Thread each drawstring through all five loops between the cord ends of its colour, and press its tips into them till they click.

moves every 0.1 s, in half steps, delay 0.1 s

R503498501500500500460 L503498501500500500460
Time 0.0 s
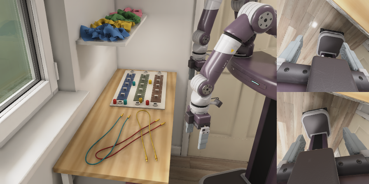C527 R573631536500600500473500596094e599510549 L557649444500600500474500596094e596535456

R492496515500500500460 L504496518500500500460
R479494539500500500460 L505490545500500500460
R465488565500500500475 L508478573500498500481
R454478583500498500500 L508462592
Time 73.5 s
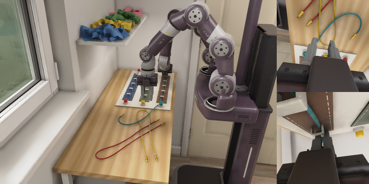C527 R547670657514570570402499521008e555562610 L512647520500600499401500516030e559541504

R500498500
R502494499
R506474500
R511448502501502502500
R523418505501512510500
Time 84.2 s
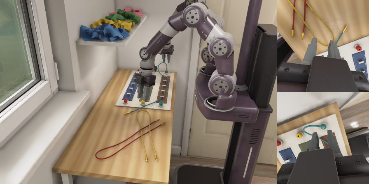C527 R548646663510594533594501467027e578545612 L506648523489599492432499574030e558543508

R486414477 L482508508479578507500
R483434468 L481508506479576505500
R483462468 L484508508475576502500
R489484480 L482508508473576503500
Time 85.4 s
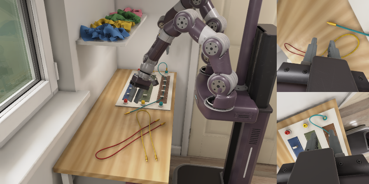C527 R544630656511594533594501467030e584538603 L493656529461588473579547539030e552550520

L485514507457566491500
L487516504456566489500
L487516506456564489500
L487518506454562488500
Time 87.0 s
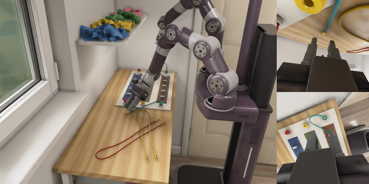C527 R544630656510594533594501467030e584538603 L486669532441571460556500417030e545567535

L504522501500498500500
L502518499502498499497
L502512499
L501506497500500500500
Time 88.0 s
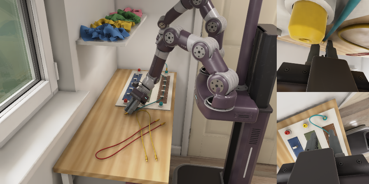C527 R544630656510594533594501467030e584538603 L486674533441570460557500418019e543571537

hold
hold
hold
L504496499
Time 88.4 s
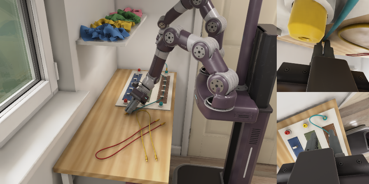C527 R544630656510594533594501467030e584538603 L486674533442571460557500418007e543571536

L511478501
L523456507502500499500
L554446517520494495500
L584448529539488491500
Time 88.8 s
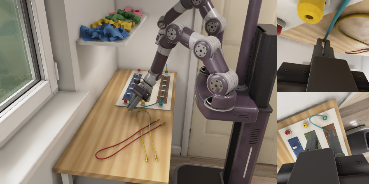C527 R544630656511594533594501467030e584538603 L490668534442572462557502418007e546566536

L598458534552484486500
L603466535561478481500
L604472532569474474500
L604474532574472469500
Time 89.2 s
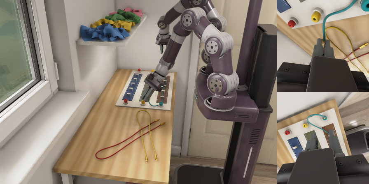C527 R544630656511594532594501467030e584538603 L511659543453588488569528433007e560550526

L594476529574468464500
L582480523574468458500
L562486515573470452500e486480458
Re498500501 L541492509569470449500e452498472
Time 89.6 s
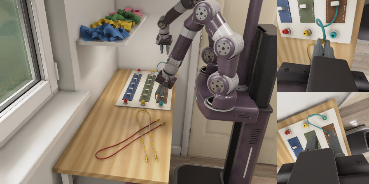C527 R544630656510594532594501467030e584538603 L530654549475592532589534471007e570540512

L518510498566472444500
L495526491562474445500
L489538491540484463500
L493538492514494487500
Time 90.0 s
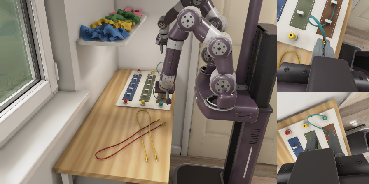C527 R544630656510594533594501467030e584538603 L533657549498573568600503500007e552546506

L499522496
L501506497
L502500499500500500500
hold
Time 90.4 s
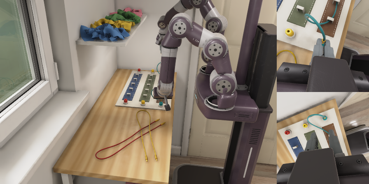C527 R544630656510594533594501467030e584538603 L532662549499571570600500501007e544552505

hold
L504502499501500504500
L506504500500498506500
L504504501
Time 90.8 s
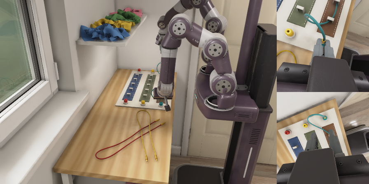C527 R544630656511594533594501467030e584538603 L532662549498571571600501501007e544553505

L502504499501500502500
L502506499
L502508499
hold
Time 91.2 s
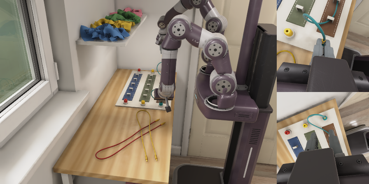C527 R544630656510594533594501467030e584538603 L532663549497570571600503502007e543554505

hold
hold
L502506499
L502510499
L502514499
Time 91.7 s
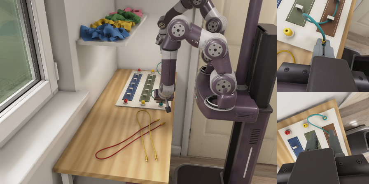C527 R544630656510594533594501467030e584538603 L532664549497570571600503502007e543555505

L504516499
L504518501
L504518501
L504514501
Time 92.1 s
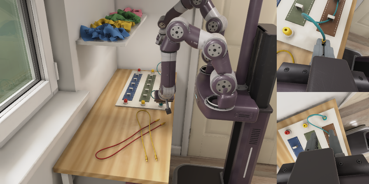C527 R544630656510594533594501467030e584538603 L532666549496569572600504502007e541557505

hold
hold
L502506499
L501500497
L501496497
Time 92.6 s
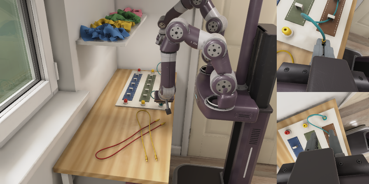C527 R544630656510594533594501467030e584538603 L532666549496569572600503502007e541557505

L501494497
L502496499
L502502499500500500517
L502504499
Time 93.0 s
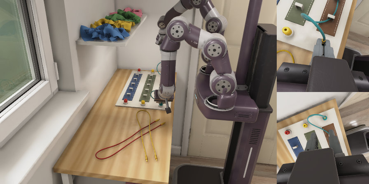C527 R544630656510594533594501467030e584538603 L532665549497571571600503502007e542556506

hold
hold
hold
hold
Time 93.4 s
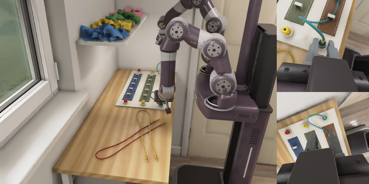C527 R544630656510594533594501467030e584538603 L532666549497571571600503502024e541556506

hold
hold
L501490489
L502480480
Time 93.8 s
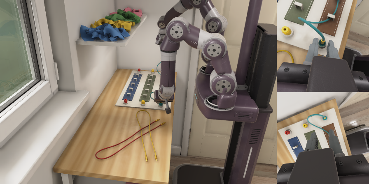C527 R544630656511594533594501467030e584538603 L532666549497571571600503502024e541556506

L504468467
L497462454497500503510
L459486442486496515500
L419514430475490527500
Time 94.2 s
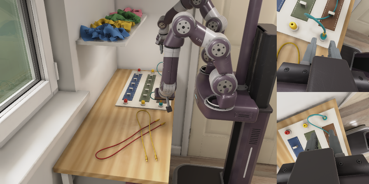C527 R544630656511594533594501467030e584538603 L531659541494572569600506502034e546550500

L395526409462486532500
L388526388452486533500
L399520371448486528500
L415512362448484520500
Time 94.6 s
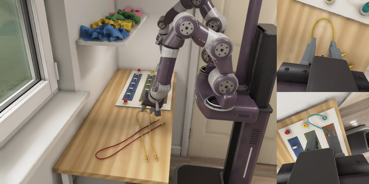C527 R544630656510594533594501467030e584538603 L509665519471585544595529506034e546550494

L436506361449484511500
L455502361450486502500
L475496365456488494500
L489492375460488488500
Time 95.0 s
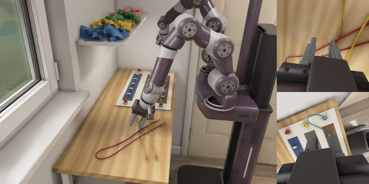C527 R544630656510594533594501467030e584538603 L497667489465593509594535503034e547550488

L500492405470490487500
L507492434481492487500
L512494447487494486500
L515494451489494485500
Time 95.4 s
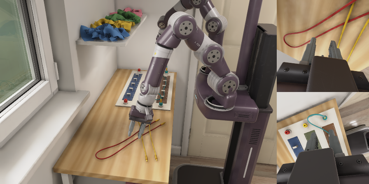C527 R544630656510594533594501467030e584538603 L497666470474596490596526503034e542547483

L523490444489494480500
L533488436491494473500
L541484442498496469500
L548482454506496466500
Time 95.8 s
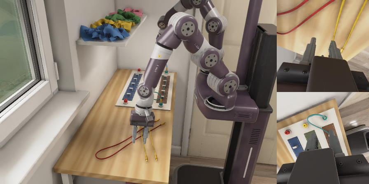C527 R544630656510594533594501467030e584538603 L503664458491598483599510506034e542547479

L547480469514498468500
L543480483520500472500
L539492491520500478500
L535510492518500485500
